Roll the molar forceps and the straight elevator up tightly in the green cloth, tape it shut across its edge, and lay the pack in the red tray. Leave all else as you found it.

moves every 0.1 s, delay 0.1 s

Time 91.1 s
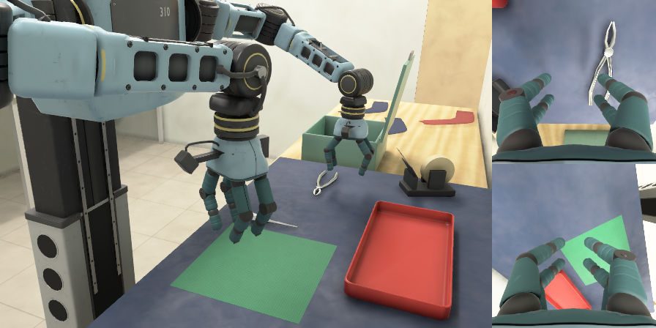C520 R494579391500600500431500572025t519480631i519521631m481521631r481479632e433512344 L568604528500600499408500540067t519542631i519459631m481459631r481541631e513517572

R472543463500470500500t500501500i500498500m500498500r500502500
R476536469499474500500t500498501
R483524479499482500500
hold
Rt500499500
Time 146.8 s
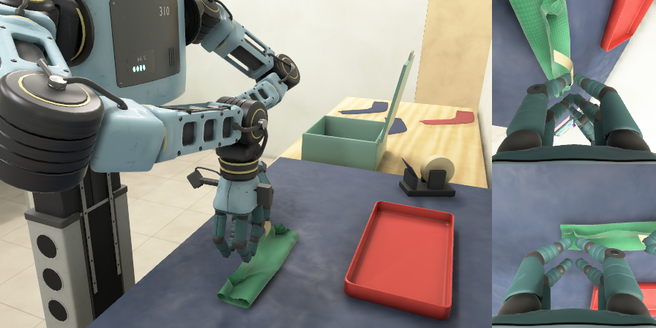C520 R497598413500600500540500592003t519490631i519510631m481510631r481490631e452529353 L505597442533567434570436469000t518505632i519492633m481496632r481505632e520549547

R499499501
hold
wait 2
R509503508502500505500 L499508501498505496500
R519506515504500509500 L499516502496509492500
R530509524506500514500 L499521503496510491500e496499508
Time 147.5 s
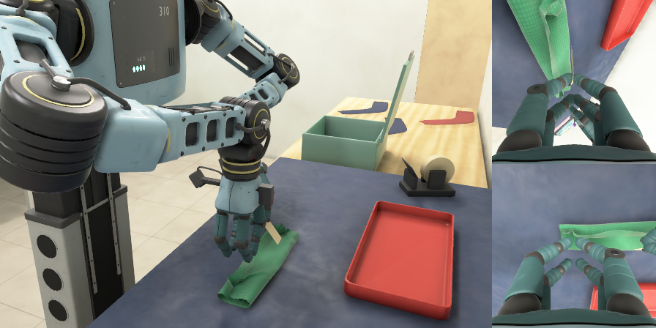C520 R499599414496600501540500592003t519490631i519510631m481510631r481490631e455530355 L505599442533565432567433468000t518505632i519492633m481496632r481505632e519548548

R536510530508500517500 L498521503497508493500
R540511533509500519500 L498519503498504496500
R539512534509500519500 L497517503499502498500
R533514538507500515500 L495514503499501498500
R525516542505500510500 L493511503
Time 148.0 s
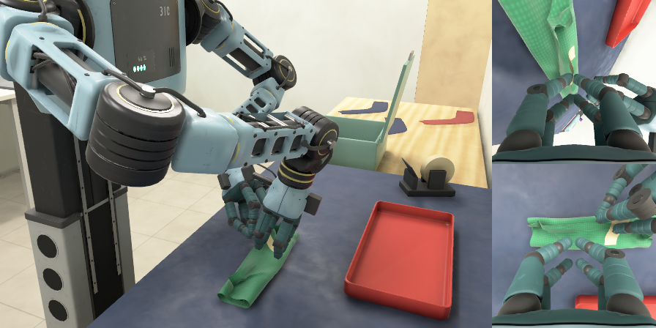C520 R514603427471595512540501592003t519490631i519510631m481510631r481490631e472536373 L505606443532561427560428466000t517505632i519493632m481496632r481505632e517550549

R515515540 L491511503499500498500
R509514534 L491509503498500498500
R502515524 L493507502
R498517515
R497517508
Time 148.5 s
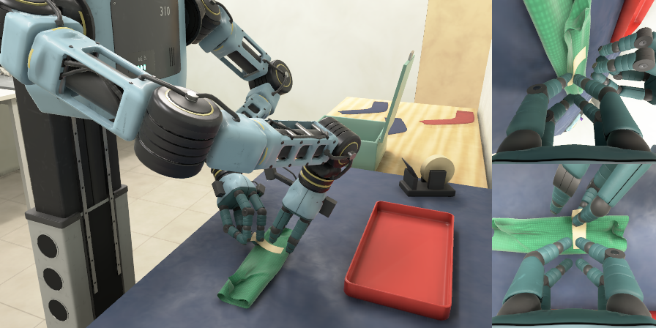C520 R518610440467593514540501592003t519490631i519510631m481510631r481490631e478540387 L502610444533559426558426467000t517505632i519492633m481496632r481505632e515552550

R497515504
R498513501
R498511500e500502503
R498508500e501500502
hold
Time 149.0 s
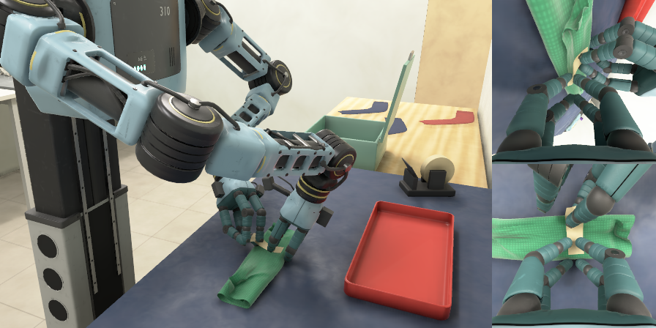C520 R518615441467593514540500592003t519490631i519510631m481510631r481490631e478541389 L502610444533559426558426467000t517505632i519492633m481496632r481505632e515552550

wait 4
Rm500501501
L501500500
Rr500500501
hold
hold
